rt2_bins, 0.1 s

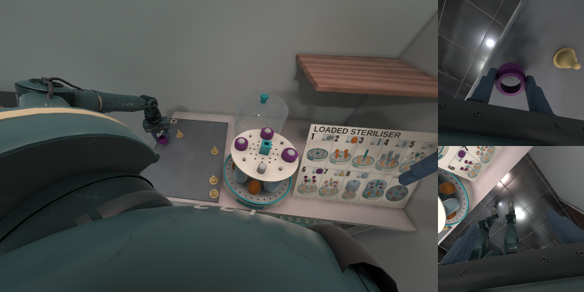R 404 -213 357, 0 0 -100, 0 -100 0, 110. L 347 602 48, 0 0 -100, 76 -65 0, 47. Base. Head 36 49. Camera 92 47 597, 53 39 -75, 59 -80 0

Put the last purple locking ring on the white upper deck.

0 128 128 128 128 128 128 0 128 114 141 128 128 124 157 128 128 128 128 128
